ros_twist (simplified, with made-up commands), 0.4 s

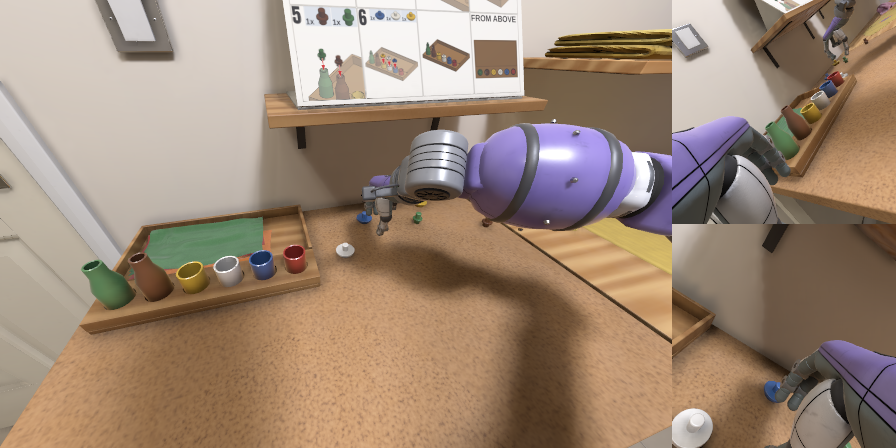R 584 -230 81, 18 -2 -98, 97 -14 18, 44, tips 15 18 124, 24 76 125, 6 77 125, -10 40 66. L 414 389 98, 24 -24 -94, -66 67 -34, 51, tips 15 -14 124, 21 -80 125, 4 -80 125, -13 -81 122. Base. Head -17 36. Camera 214 -26 371, 77 -24 -59, -29 -96 0

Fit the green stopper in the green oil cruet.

right_twist: {linear: {x: 0.046, y: -0.138, z: -0.021}, angular: {x: -0.01, y: 0.03, z: -0.13}}
right_gripper: {position: 0.038}
right_thumb: {thumb_x: 0.000, thumb_y: 0.011, thumb_z: -0.001}
right_index: {index_x: 0.000, index_y: -0.007, index_z: -0.001}
right_middle: {middle_x: 0.000, middle_y: -0.005, middle_z: -0.001}
right_ring: {ring_x: 0.000, ring_y: 0.000, ring_z: -0.003}
left_twist: {linear: {x: 0.000, y: 0.000, z: 0.000}, angular: {x: 0.00, y: 0.00, z: 0.00}}
left_gripper: {position: 0.051}
left_thumb: {thumb_x: 0.000, thumb_y: 0.000, thumb_z: 0.000}
left_index: {index_x: 0.000, index_y: 0.000, index_z: 0.000}
left_middle: {middle_x: 0.000, middle_y: 0.000, middle_z: 0.000}
left_ring: {ring_x: 0.000, ring_y: 0.000, ring_z: 0.000}
cmd_vel: {linear: {x: 0.000, y: 0.000}, angular: {z: 0.000}}
head: {pan: 0.00, tilt: 0.00}
